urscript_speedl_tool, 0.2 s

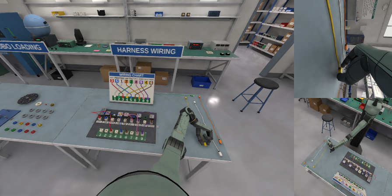R 433 764 349, 4 61 -79, 100 -7 0, 11, tips 19 35 149, 20 78 150, 8 52 90, -13 48 79. Base. Head -6 42. Camera 1580, 0 67 74, 100 0 0

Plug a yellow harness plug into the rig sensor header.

speedl(in_tool([0.005, -0.004, 0.006, -0.03, 0.04, -0.03]), a=5)
rq_move(230)
set_thumb([0.000, 0.000, 0.000])
set_index([0.000, 0.000, 0.000])
set_middle([0.000, 0.000, 0.000])
set_ring([0.000, 0.000, 0.000])
set_base([0.000, 0.000, 0.00])
set_head([0.00, 0.00])
